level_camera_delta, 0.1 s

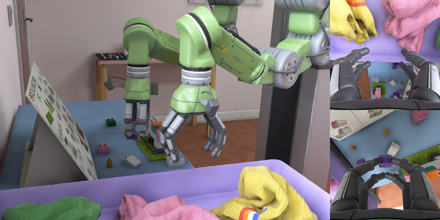R -66 344 939, -1 100 -1, 8 1 100, 25, tips 19 -19 146, 18 22 146, -18 5 141, -18 -5 141. L 65 309 723, 0 100 0, -95 0 -31, 70, tips 18 43 145, 18 -43 145, -18 -43 146, -18 43 146. Base. Camera 460, 1 29 96, 100 -3 0

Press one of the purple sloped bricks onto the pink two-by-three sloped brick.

R519490524501536499485t500530485i500458476m500476485r500523485 L500500500t500500500i500499501m500500500r500500500
